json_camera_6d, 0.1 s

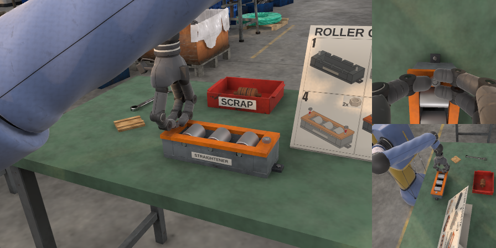R -28 3 915, 8 90 42, 51 -40 76, 3, tips 0 -15 158, 15 9 159, -15 12 161. Base. Camera 1306, -8 -90 -42
{"arm": {"position": [-0.028, 0.003, 0.915], "rotation": [-0.858, -0.154, 0.491, 0.508, -0.399, 0.763], "gripper": 0.003, "thumb": [0.000, -0.015, 0.158], "index": [0.015, 0.009, 0.159], "middle": [-0.015, 0.012, 0.161]}, "base": [0.000, 0.000, 0.000]}

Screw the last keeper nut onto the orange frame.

{"arm": {"position": [-0.027, 0.003, 0.915], "rotation": [-0.869, -0.146, 0.473, 0.489, -0.401, 0.774], "gripper": 0.001, "thumb": [0.000, -0.015, 0.158], "index": [0.015, 0.009, 0.159], "middle": [-0.015, 0.011, 0.160]}, "base": [0.000, 0.000, 0.000]}
